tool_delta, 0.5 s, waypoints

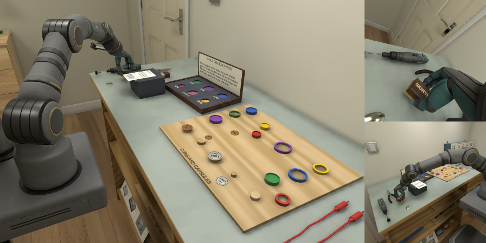R -259 414 1168, 0 100 0, 53 0 85, 29, tips 13 17 104, 18 59 106, 3 59 105. Base. Camera 456, 0 50 87, 100 0 0

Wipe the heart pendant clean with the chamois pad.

R533431515500500500485t501517496i499489497m500494498 B500500500
